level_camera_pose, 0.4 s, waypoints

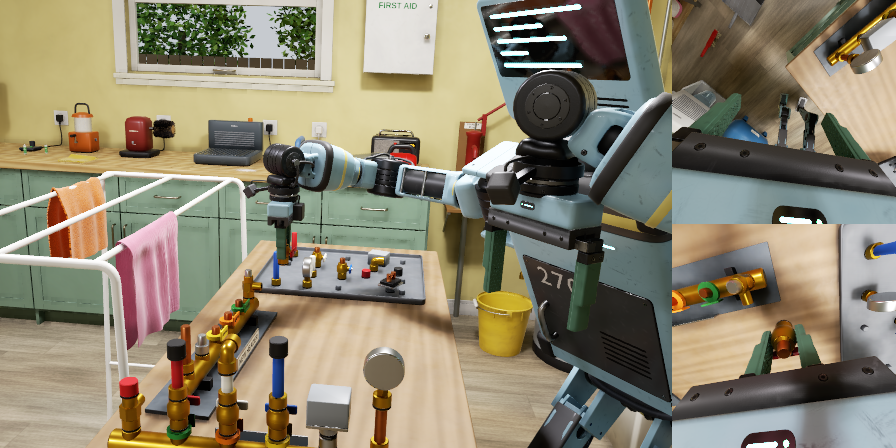R -105 399 1294, 1 100 0, 14 0 99, 30. L 224 233 611, 0 100 0, -50 0 87, 110. Base. Camera 556, 1 25 97, 100 -4 0
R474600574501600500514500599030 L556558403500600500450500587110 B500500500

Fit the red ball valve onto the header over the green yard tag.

R457600551500600500515499599018
